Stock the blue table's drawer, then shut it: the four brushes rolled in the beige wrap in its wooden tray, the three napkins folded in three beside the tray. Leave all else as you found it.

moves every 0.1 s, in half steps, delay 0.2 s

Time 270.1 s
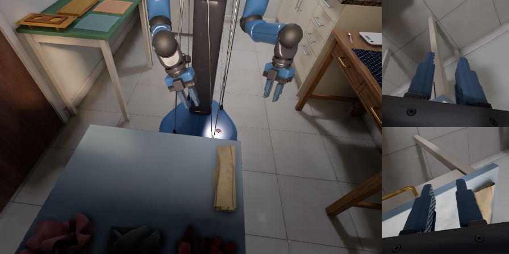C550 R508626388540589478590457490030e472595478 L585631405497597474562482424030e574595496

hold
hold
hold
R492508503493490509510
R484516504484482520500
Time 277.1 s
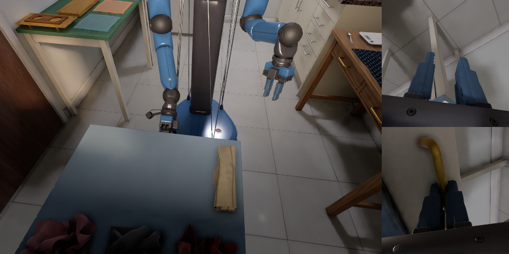C550 R480671367490547412505588547010e472595482 L585631405497597474562482424030e574595496

R499502510
R502502514
R502502520500502500500
R503502524
R503504528
R503504530
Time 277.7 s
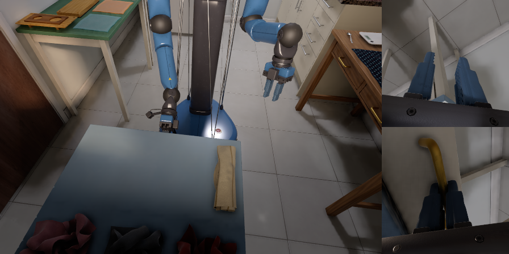C550 R480671369490547412505588546010e472596484 L585631405497597474562482424030e574595496

R504504532
R502504536
R502504538
R503504540
R505504542
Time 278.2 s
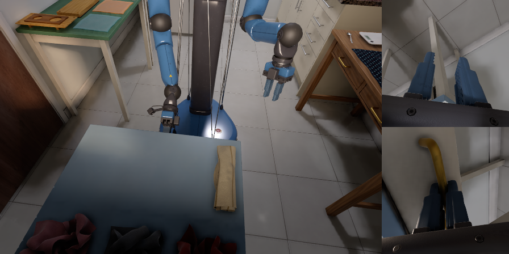C550 R480671375490546412505589546010e471596490 L585631405497597474562482424030e574595496

R504504534
hold
R499504512
hold
hold
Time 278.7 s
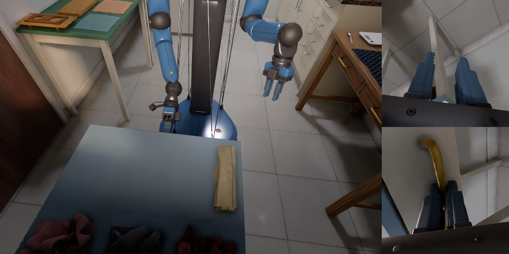C550 R481671380490546412505589546010e470596494 L585631405497597474562482424030e574595496

R500504520504500498500
R502504538506500497500
R506504552508500497500
R506506556510500497500
R506506554510500497500
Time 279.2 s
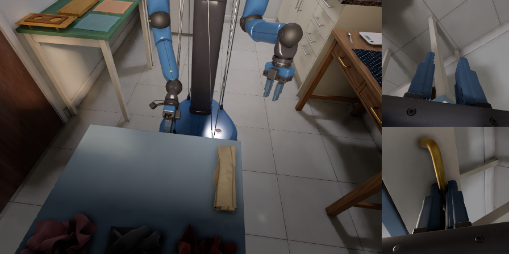C550 R482671384490549413505587549010e468596498 L585631405497597474562482424030e574595496

R504506554510500497500
R504506554510500497500
R504506554510500497500
R504506556512500497500
R505508558514500496500
